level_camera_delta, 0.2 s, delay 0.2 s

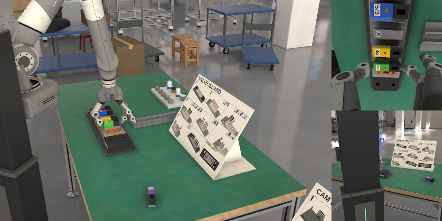R -244 734 1448, 0 100 0, 93 0 37, 69, tips 0 -47 175, 30 95 176, 0 45 178, -30 99 175. Base. Camera 809, 0 42 91, 100 0 0

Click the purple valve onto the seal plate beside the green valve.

R500498500500500500511t500495500i500520489m500505500r500522486 B500500500
